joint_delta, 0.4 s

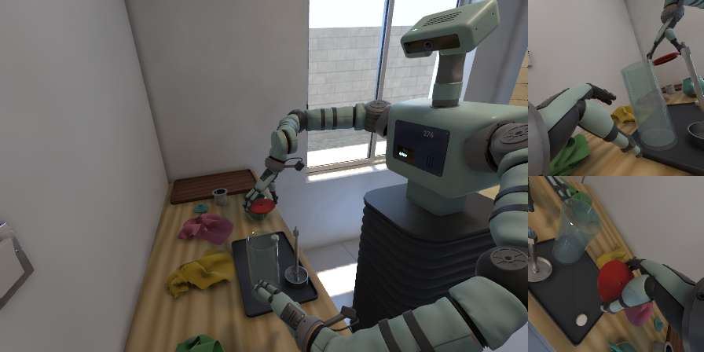R joints 83 46 -71 96 91 -90 86, 536 -88 208, -17 -6 -98, 97 17 -17, 81, tips 13 17 107, 18 113 87, 3 113 90. L joints 60 47 -83 51 -142 -60 -82, 594 171 106, 7 -79 -60, -65 42 -63, 81, tips 13 10 103, 18 -89 104, 3 -90 105. Torso joints 286. Base. Camera 690 562 592, -20 -90 -39, -97 24 -6

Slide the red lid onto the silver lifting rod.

R513458529520536524337488t500504500i500498502m500498501 Lt500500500i500500500m500500500 B500500500
